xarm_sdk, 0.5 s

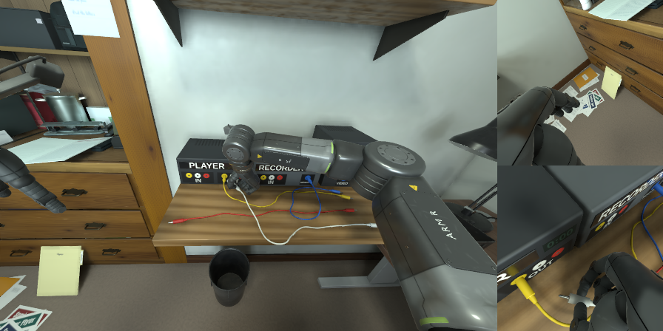R 599 -159 39, 24 41 -88, 17 -91 -37, 0, tips 16 36 106, 20 56 108, 6 45 63, -10 43 55, -22 42 51. L 468 226 204, 15 -9 -98, -50 -86 0, 96, tips 15 12 123, 21 -106 124, 4 -106 125, -13 -107 122, -28 -104 102. Base. Head -20 22. Camera 167 -31 406, 80 -31 -51, -33 -94 6
right.set_servo_cartesian([598.9, -158.5, 38.6, -157.0, -16.8, 3.5])
right.set_gripper_position(1)
right.move_thumb(15.6, 35.6, 105.9)
right.move_index(20.0, 56.5, 107.5)
right.move_middle(6.5, 44.9, 62.6)
right.move_ring(-10.1, 42.7, 55.5)
right.move_little(-21.9, 42.0, 50.8)
left.set_servo_cartesian([468.0, 226.1, 204.1, 179.9, -10.1, -30.1])
left.set_gripper_position(850)
left.move_thumb(15.1, 12.0, 123.1)
left.move_index(21.1, -105.7, 124.2)
left.move_middle(4.0, -106.2, 125.3)
left.move_ring(-12.5, -106.9, 121.6)
left.move_little(-28.1, -104.4, 102.2)
base.move(0.0, 0.0, 0.0)
head.move(-19.8, 21.9)

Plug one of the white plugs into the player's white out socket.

right.set_servo_cartesian([606.3, -157.9, 37.2, -157.5, -14.2, -7.1])
right.set_gripper_position(0)
right.move_thumb(17.4, 42.6, 102.0)
right.move_index(19.7, 50.3, 104.3)
right.move_middle(6.5, 44.7, 62.7)
right.move_ring(-10.6, 42.3, 55.8)
right.move_little(-21.5, 41.9, 51.1)
left.set_servo_cartesian([468.0, 226.2, 204.1, 179.9, -10.1, -30.1])
base.move(0.1, -0.1, 0.0)
